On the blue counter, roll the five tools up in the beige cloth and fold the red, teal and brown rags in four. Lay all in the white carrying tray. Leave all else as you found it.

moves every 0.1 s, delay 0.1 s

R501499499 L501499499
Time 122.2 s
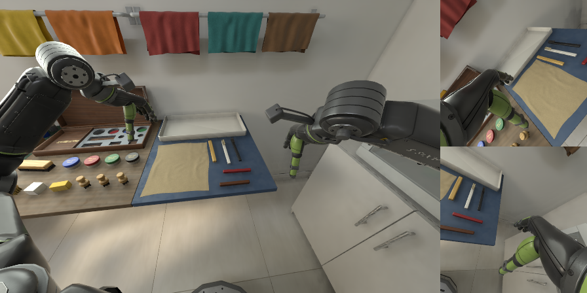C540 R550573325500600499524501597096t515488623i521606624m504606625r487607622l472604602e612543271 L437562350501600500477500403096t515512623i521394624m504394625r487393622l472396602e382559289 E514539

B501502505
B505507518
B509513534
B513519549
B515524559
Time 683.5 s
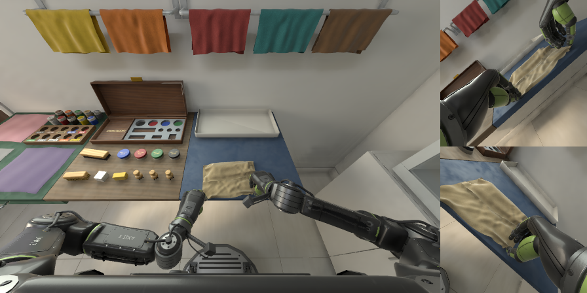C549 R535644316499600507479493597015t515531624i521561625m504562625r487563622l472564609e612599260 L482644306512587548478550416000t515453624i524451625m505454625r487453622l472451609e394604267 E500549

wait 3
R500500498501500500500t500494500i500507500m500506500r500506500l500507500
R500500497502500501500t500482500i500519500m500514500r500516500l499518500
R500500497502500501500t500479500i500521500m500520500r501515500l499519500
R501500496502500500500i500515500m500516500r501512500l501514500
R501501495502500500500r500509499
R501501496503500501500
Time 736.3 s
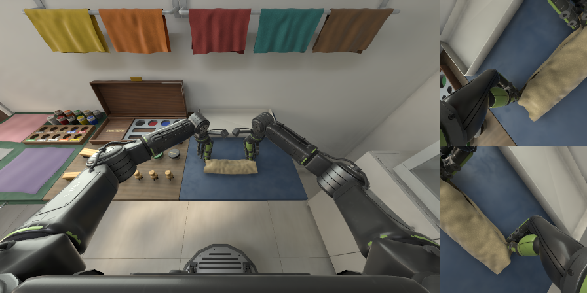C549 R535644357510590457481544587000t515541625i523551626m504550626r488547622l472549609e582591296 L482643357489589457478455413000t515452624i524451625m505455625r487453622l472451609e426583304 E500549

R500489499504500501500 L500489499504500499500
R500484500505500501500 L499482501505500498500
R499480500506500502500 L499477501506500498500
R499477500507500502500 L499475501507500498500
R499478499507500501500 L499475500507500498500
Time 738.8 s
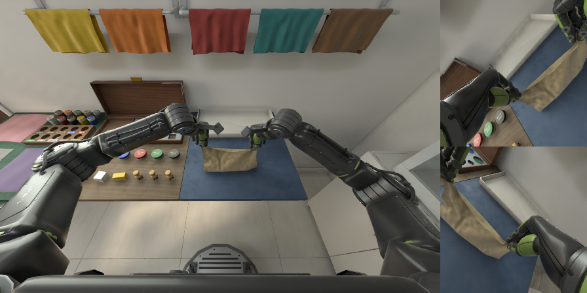C549 R534615349501600496478504598000t515540625i523551626m504550626r488547622l472549609e600588287 L482609349499600496475496403000t515452624i524451625m505455625r487453622l472451609e406575299 E500549

hold
hold
hold
hold
hold
hold
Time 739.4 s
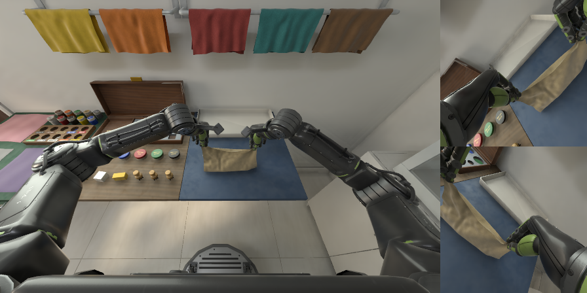C549 R534615349501600496478504598000t515540625i523551626m504550626r488547622l472549609e600588287 L482609349499600497475497403000t515452624i524451625m505455625r487453622l472451609e405575299 E500549

hold
hold
hold
hold
hold
hold
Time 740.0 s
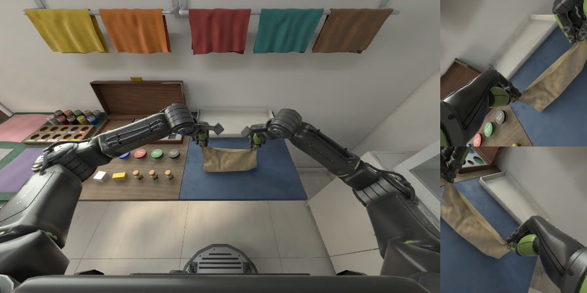C549 R534615349501600496478504598000t515540625i523551626m504550626r488547622l472549609e600588287 L482609349499600497475497403000t515452624i524451625m505455625r487453622l472451609e405575299 E500549

hold
hold
hold
hold
hold
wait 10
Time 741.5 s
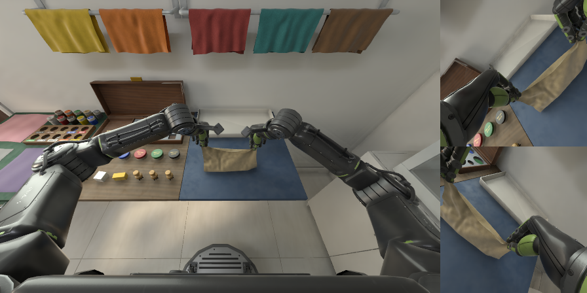C549 R534615349501600496478504598000t515540625i523551626m504550626r488547622l472549609e600588287 L482609349499600497475497403000t515452624i524451625m505455625r487453622l472451609e405575299 E500549

hold
hold
hold
hold
hold
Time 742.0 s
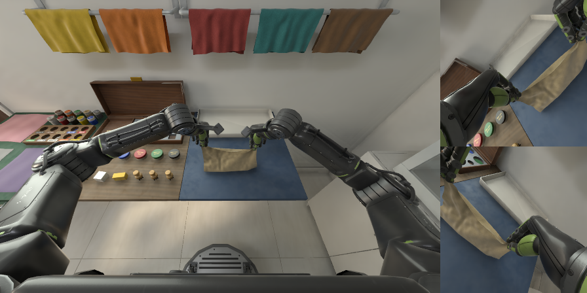C549 R534615349501600496478504598000t515540625i523551626m504550626r488547622l472549609e600588287 L482609349499600497475497403000t515452624i524451625m505455625r487453622l472451609e405575299 E500549

hold
hold
hold
hold
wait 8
R499502507498500500500 L499503508498500501500
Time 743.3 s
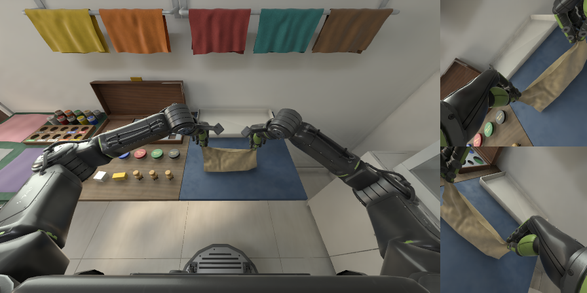C549 R534615349501600496478504598000t515540625i523551626m504550626r488547622l472549609e600588287 L482609349499600497475497403000t515452624i524451625m505455625r487453622l472451609e405575299 E500549

R499506515496500499500 L499507518496500501500
R499510521495500499500 L500511525495500501500
R499512523494500499500 L500512528494500502500
R499512523494500498500 L500513526494500502500
R499512521494500498500 L500514524494500502500
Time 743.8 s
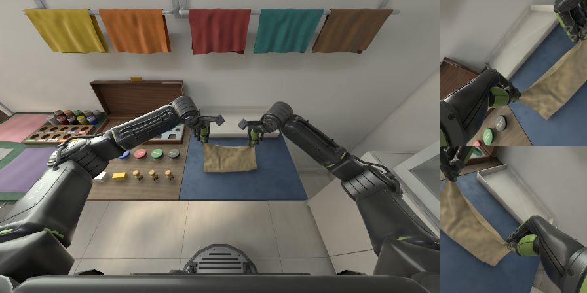C549 R534620358503599487479513597000t515540625i523551626m504550626r488547622l472549609e595588291 L482615361497599487475487404000t515452624i524451625m505455625r487453622l472451609e411575302 E500549

R499515517494500499500 L499517520494500502500
R500516515494500499500 L499519517494500502500
R500518513494500498500 L500522515494500502500
R499519512494500498500 L500523514494500501500
R499518509495500499500 L499522510495500501500
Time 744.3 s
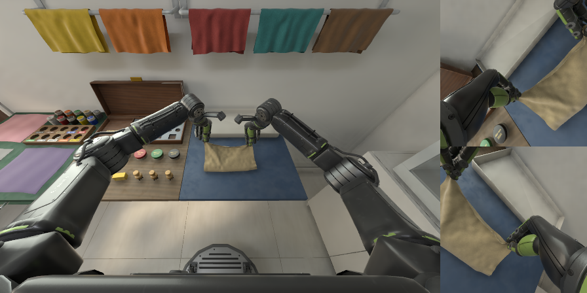C549 R534629367506597474479526594000t515541625i523551626m504550626r488547622l472549609e585587297 L482626371493597475476474407000t515452624i524451625m505455625r487453622l472451609e423576306 E500549

R499517506496500499500 L500520506496500501500
R499515502498500499500 L500518502498500501500
R499514499499500499500 L500516499499500501500e509502501
R500514497499500500500 L499515498499500501500
R500513497499500500500 L499514498
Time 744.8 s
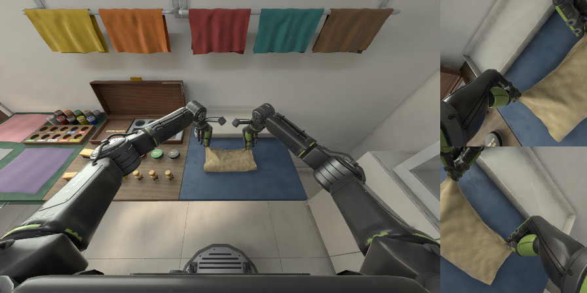C549 R534639369507595468480532592000t515541625i523551626m504550626r488547622l472549609e579588299 L482637373492595468476467408000t515452624i524451625m505455625r487453622l472451609e431578307 E500549

R500511498 L500514497499500500500
R500510498499500499500 L500512497
R500508498 L500508498
R499506498 L500506498
hold
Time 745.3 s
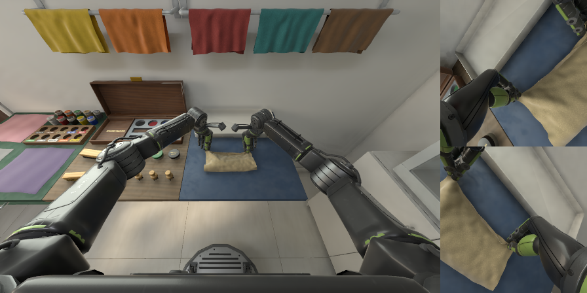C549 R534645368508594467480534592000t515541625i523551626m504550626r488547622l472549609e577590298 L482643373492594467476466409000t515452624i524451625m505455625r487453622l472451609e433581306 E500549

L499500498
R500498499
hold
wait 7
L499498499499500499500
R500498500t502517493i497490496m500497497r500503500l500503500 L499498499499501497500
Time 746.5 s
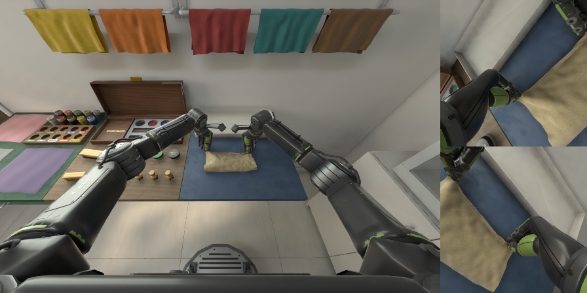C549 R534645368508594467480534592000t515541625i523551626m504550626r488547622l472549609e577591298 L482644373492594467476466409000t515452624i524451625m505455625r487453622l472451609e433582306 E500549

R501498501t501503497i498502499m500506499r500508500l499511501 L499498499499501496500
R500498502501500501500t500490499i499506498m500514499r500517500l500516500e501496502 L498499498499502495500
R500498501t500487500i499514500m500515500r500513500l500515500 L499499499500502494500
R501497501502500500500t500486500i499514499m500510500r500509500l501508499 L499498499500501495500
Rt500494500i499508500r500505500l501504500 L499498498499501496500
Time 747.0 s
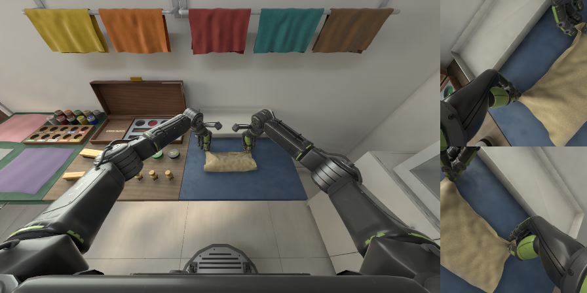C549 R534645369507594468479533592011t515534624i522558625m504562625r488561622l472564610e578589299 L481644373498594466471467410000t515452624i524451625m505455625r487453622l472451609e431582305 E500549

R500497499502500500500t500496500i500504500m500503500r500506500l501504500 L499499498499501496500
R500493498503500501500t500487500i500513500m500514500r500511500l500513500
R500488496505500501500i500512500r500511500l500513500
R500483493506500501500i500509500r500510500
R500480492507500502500t500496500l500504500
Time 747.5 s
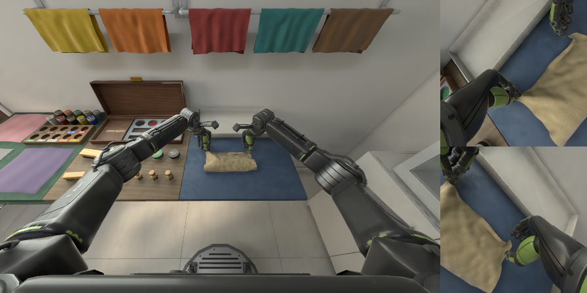C549 R534642370506596473479527594044t515518624i521576625m504577625r487574622l472578610e581590297 L481643373503594465469467411000t515452624i524451625m505455625r487453622l472451609e429583304 E500549

R500481491508500502500
R499485490507500502500t500495500i500505500m500504500r500506500l500505500
R496490488506500501500t500484500i500516500m500516500r500517500l501512498
R494492487506501501500t500480500i500520500m500520500r500520500l500515496
R491495484506501501500
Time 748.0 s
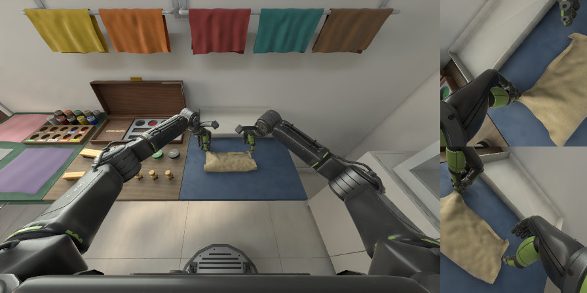C549 R534634365503599486478514597062t515509624i521586626m504585625r487586622l472588609e589591293 L481643373503594465469467411000t515452624i524451625m505455625r487453622l472451609e429583305 E500549

R488495482506501501500l500507497
R485496481505501501500
R484496482505502501500l500502499
R484498485504502501500
R484499487503501501500
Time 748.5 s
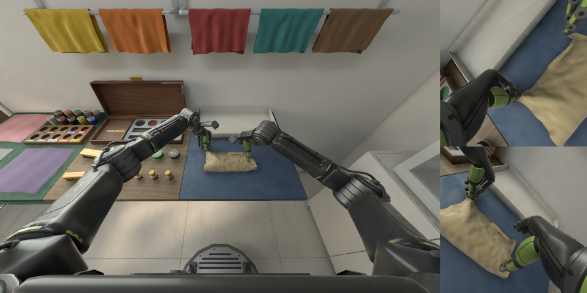C549 R527632357501600497481503598092t515493624i521600625m504600625r487600622l472600605e591595288 L481643373503594465469467411000t515452624i524451625m505455625r487453622l472451609e429583305 E500549

R484500490502501501500
R484501492502501500500
R484503493502501500500
R483504493502501500500
R483506494501501500500
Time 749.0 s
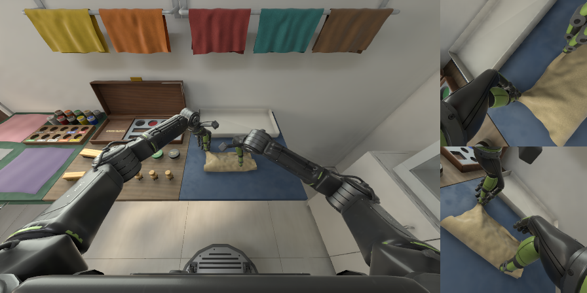C549 R518633352500600502483498599092t515493624i521600625m504600625r487600622l472600604e587599288 L481643373503594465469467411000t515452624i524451625m505455625r487453622l472451609e429583305 E500549

R485507495501501500500
R489507496501501500500
R492507497
R495508498e497501500
R497509498e498501500
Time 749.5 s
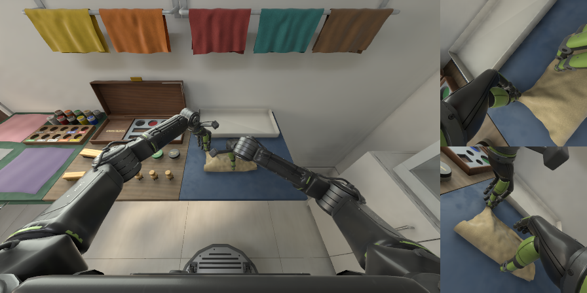C549 R511637350500600504485496599092t515493624i521600625m504600625r487600622l472600604e582602288 L481643373503594465469467411000t515452624i524451625m505455625r487453622l472451609e430583305 E500549

R498509499
R498511499
R499511499
R499509499
R499507499
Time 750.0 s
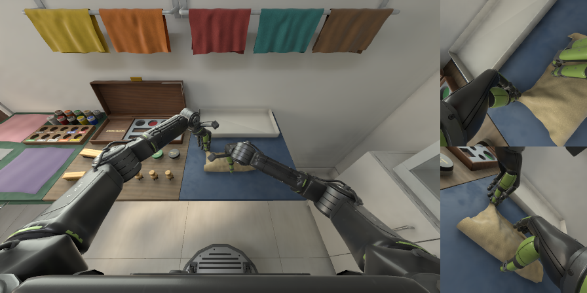C549 R510643350500600504485496599092t515493624i521600625m504600625r487600622l472600604e581604287 L481644373503594465469467411000t515452624i524451625m505455625r487453622l472451609e430583305 E500549

R500506499
hold
hold
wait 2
R500500499t500503500i500497500r500496500l500497502
R500502498t500507501i500497501m500498500
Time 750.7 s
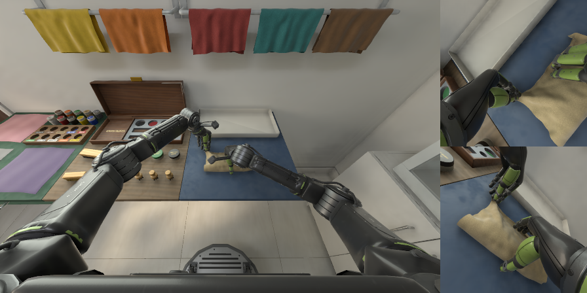C549 R510646350500600504485496599092t515493624i521600625m504600625r487600622l472600604e581605286 L481643373503594465469467411000t515452624i524451625m505455625r487453622l472451609e430583305 E500549

R500503498t500503500i500497500m500496500
Rt500504501i500498500m500498500r500496500l500496502
R500500499t500499500m500498500r500500499l500500501
Rt500505500i500495500m500494500r500495500l500498501
Rt500510500i500489500m500488500r500488500l500489502
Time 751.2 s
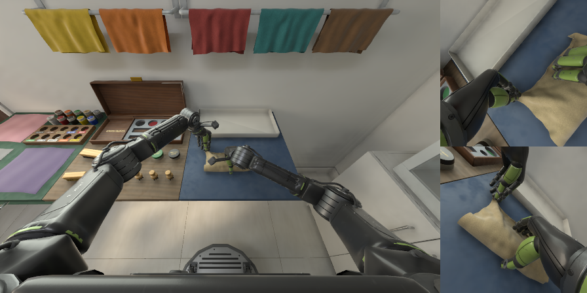C549 R510647350500600504485496599083t515499625i521596626m504597625r488595621l472596607e581605286 L481643373503594465469467411000t515452624i524451625m505455625r487453622l472451609e430583305 E500549

Ri500489500m500488500r500487500l500489502
Rt500510500i500489500m500488500r500488500l500488501
Rt500509500i500489500m500488500r500489500
Rt500509500i500490500m500490500r500495500l500494500
Rt500509500i500495500m500495500r500496500l500495500
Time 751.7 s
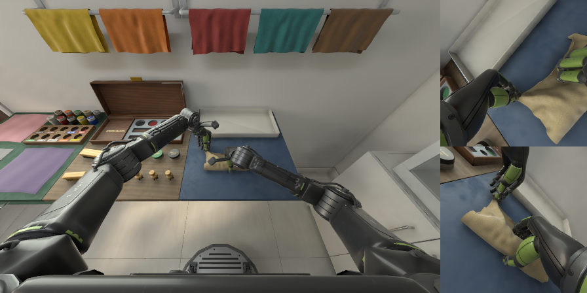C549 R510647350500600504485496599053t515511625i521580626m504579625r488578622l472581609e581605286 L481643373503594465469467411000t515452624i524451625m505455625r487453622l472451609e430583305 E500549

Rt500501500m500499500r500495500l500493500
Rt501505499i500495499m500498500r500493500l500493500
Ri500494499
Rt500506499i500494499m500497499r500496500l500497500
hold
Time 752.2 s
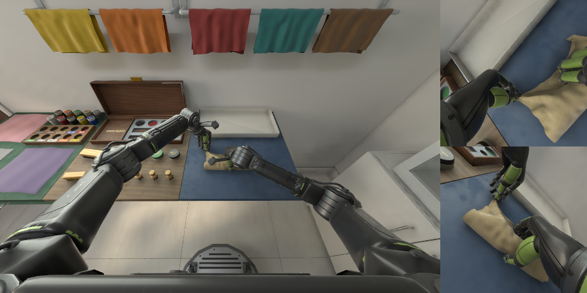C549 R510647350500600504485496599045t515515625i521575625m504574625r487571622l472571609e581605286 L481644373503594465469467411000t515452624i524451625m505455625r487453622l472451609e430583305 E500549

hold
hold
hold
R500499498
hold
hold
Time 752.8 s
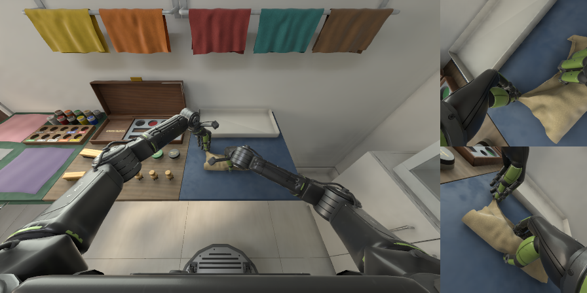C549 R510647350500600504485496599045t515514625i521574625m504573625r487570622l472570609e581605286 L481644373503594465469467411000t515452624i524451625m505455625r487453622l472451609e430583305 E500549

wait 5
R500499499501501500500
hold
hold
hold
hold
R500499498
hold
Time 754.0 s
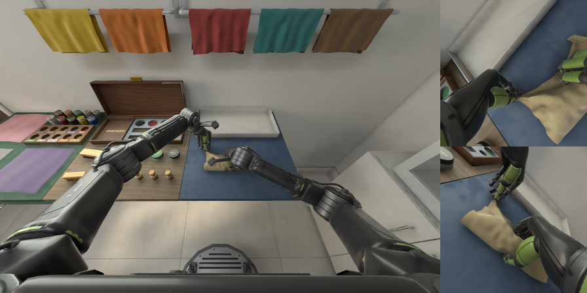C549 R510647350500600505486495599045t515514625i521574625m504573625r487570622l472570609e581606285 L481644373503594465469467411000t515452624i524451625m505455625r487453622l472451609e430583305 E500549

hold
hold
hold
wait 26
L500498500m500504498
Lt502490495i496508496m499499499r500496500l500496500
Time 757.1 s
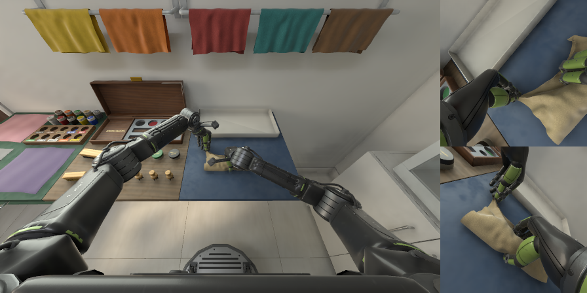C549 R510647349500600505486495599044t515514625i521574625m504573625r487570622l472570609e581606285 L481643373503594465469467411000t515452624i524451625m505455625r487453622l472451609e430583305 E500549

L499498501t501506500i497496500m499490501r500489501l500492500
L499498501501500500500t501515500i497487500m499479503r500486501l500486500
Rm500499500 L499498501t501517501i498486500m500483502r501491499
L499498501i500489500r500492499l500493500
Rt500507499 L499497500501500500500i500495499m500497499l500495500
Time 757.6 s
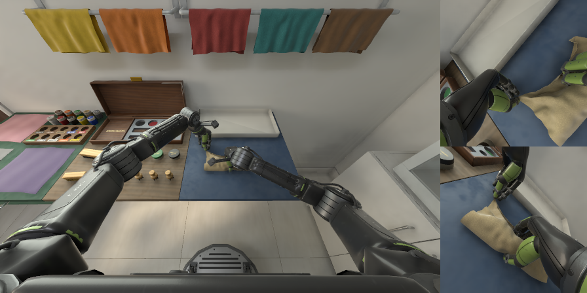C549 R510647349500600505486495599044t515514625i521574625m504573625r487570622l472570609e581606285 L481643374503594466469468411009t515464624i521441626m504439626r487440622l472438609e430583305 E500549

Rl500499500 L499496499t500504500i500497500m500497500r500495500l500495500
L498494499502500499500t500506500i500495500m500494500r500494500l500493500
L497489498503500498500i500495500
L495484497503500498500
Ri500495500 L493480497504500498500
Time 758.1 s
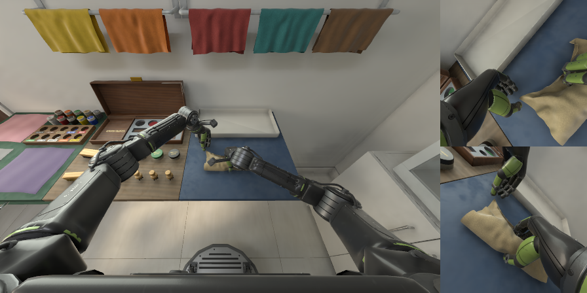C549 R510647349500600505486495599044t515514624i521574625m504573625r487570622l472569609e581606285 L480641374504595469468471410027t515474625i521432626m504432625r487431621l472429609e427583304 E500549

L492478497505500498500
Rm500498500 L490479496505500499500
L487480494506500499500
Rt500508499i500495499 L484481492507500499500e473494491
Rl501499500 L479482489507500499500
